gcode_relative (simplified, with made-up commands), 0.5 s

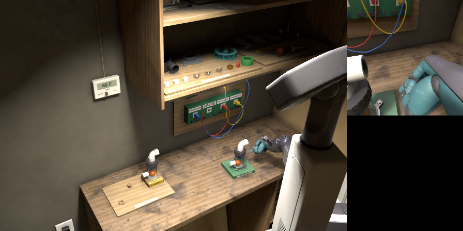R 724 -9 79, 17 60 -79, 97 -25 1, 0, tips 22 45 80, 18 49 119, 6 37 88, -9 31 78, -20 32 71. Base. Camera -612 549 1160, 84 -10 -53, -11 -99 0

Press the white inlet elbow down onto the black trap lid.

G91 G1 X-5.5 Y-4.8 Z-49.8 A0.4 B0.7 C0.3 S0.0
